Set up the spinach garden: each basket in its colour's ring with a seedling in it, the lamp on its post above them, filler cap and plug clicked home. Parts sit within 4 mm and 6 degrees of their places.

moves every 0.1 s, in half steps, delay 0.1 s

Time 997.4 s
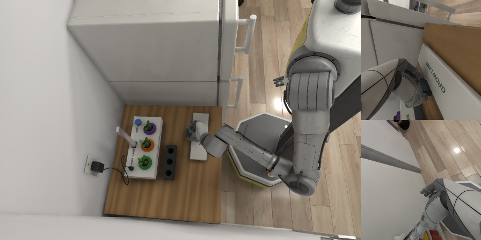C566 R600812435405529486516581556104t509490633i525612635m507613635r489613631e695712448 L476783350429571505493500400028t515472634i526428636m507428635r489455562e586738288

L479410497t502470490i498516495r500499498e474498487
L464400492t502470490r500499499e451496480
L451400488500500497500t502470490e429494474
L441402484t502470490e415488472
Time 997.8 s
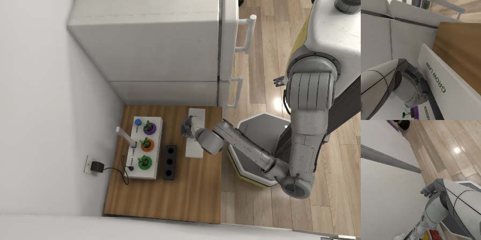C566 R600812435405529486516581556104t509490633i525612635m507613635r489613631e695712448 L471764349430571505493500400028t515472634i526428636m507428635r489454560e580738285

L436406485500500497500t502470489e408482470
L434408483500500497500t502470489e402476471
L433410482500500497500t502470489e401472472
L431410484t502467488i498517494m500515494
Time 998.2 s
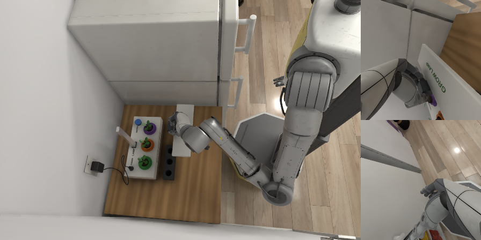C566 R600812435405529486516581556104t509490633i525612635m507613635r489613631e695712448 L457745345431572505493500400028t515472634i526428636m507428635r489454560e562734279

L430412482500500497500t503467487
L428412481t502467487
L427414482500498497500t502467487e407452489
L425416481t503466487i497518494m498516494e411452497
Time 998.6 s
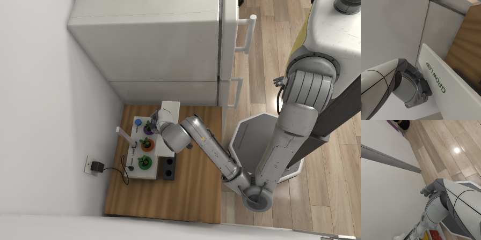C566 R600812435405529486516581556104t509490633i525612635m507613635r489613631e695712448 L442727341432574505493500400028t515472634i526428635m508427635r489454560e541725274

L424418482500500497500t503465487e411448497
L423420481500500497500t503465487m499516494e413442497
L420422478t502466487e418440504
L424436480500500497500t502467488m500515494e430446509
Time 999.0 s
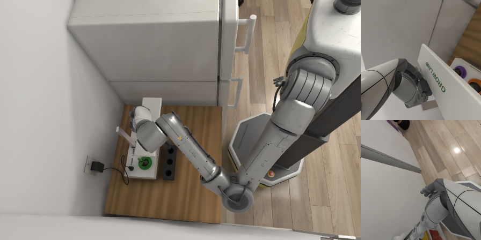C566 R600812435405529486516581556104t509490633i525612635m507613635r489613631e695712448 L426711337434575505493500400028t515472634i525428635m507428635r489454560e522714273

L433454482t502468488i498517494
L451480488t502468489i498517495
L471500493500498500500t502468489
L490508496t502468489
